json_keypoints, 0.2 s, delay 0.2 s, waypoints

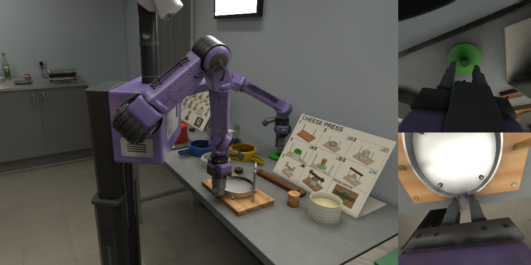R 307 -21 45, 0 1 -100, 62 -79 -1, 26. L 590 438 61, 0 0 -100, 11 -99 0, 42. Base. Camera 354 -1029 620, -12 94 -32, 99 13 1
{"right": {"points": [307.1, -21.8, 165.2, 292.5, -3.0, 45.3, 320.7, -38.9, 45.0]}, "left": {"points": [589.5, 438.9, 180.9, 592.9, 407.7, 61.1, 586.3, 468.9, 60.8]}, "base": [0.0, 0.0, 0.000]}

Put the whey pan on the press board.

{"right": {"points": [306.5, -21.8, 158.4, 300.5, -12.7, 38.4, 312.9, -28.4, 38.3]}, "left": {"points": [589.0, 438.9, 181.1, 592.4, 407.7, 61.2, 585.8, 468.9, 60.9]}, "base": [0.9, 0.0, 0.001]}
